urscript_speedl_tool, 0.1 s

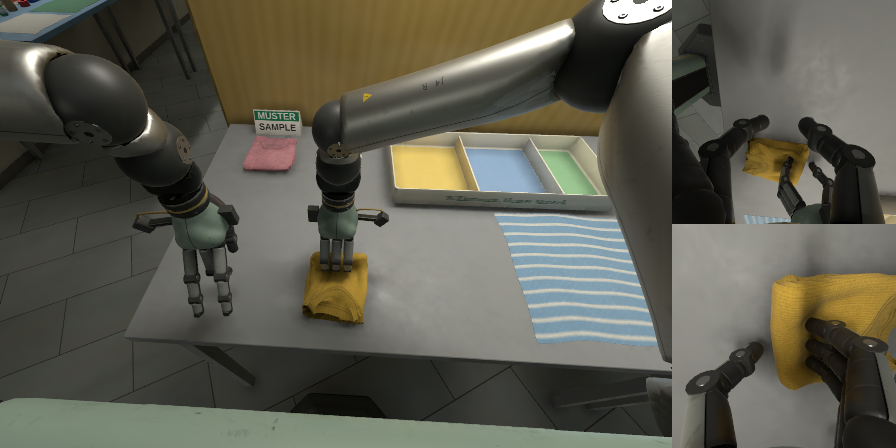R 4 530 328, 0 99 -15, -6 -15 -99, 44, tips 0 -31 145, 23 30 147, 0 30 147, -23 30 147. L -194 440 265, 7 100 0, -2 0 100, 30, tips 0 25 145, 23 -102 129, 0 -23 146, -23 -103 129. Base. Head 3 52. Camera 559, 0 79 61, 100 0 0

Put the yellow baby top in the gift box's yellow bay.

speedl(in_tool([-0.002, 0.011, -0.006, 0.00, 0.00, 0.00]), a=5) # right
rq_move(185) # right
set_thumb([0.000, 0.011, 0.000]) # right
set_index([0.000, -0.009, -0.002]) # right
set_middle([0.000, -0.010, 0.000]) # right
set_ring([0.000, -0.010, 0.000]) # right
speedl(in_tool([0.000, 0.000, 0.000, 0.00, 0.00, 0.00]), a=5) # left
rq_move(195) # left
set_thumb([0.000, 0.000, 0.000]) # left
set_index([0.000, 0.000, 0.000]) # left
set_middle([0.000, 0.000, 0.000]) # left
set_ring([0.000, 0.000, 0.000]) # left
set_base([0.000, 0.000, 0.00])
set_head([0.00, 0.00])
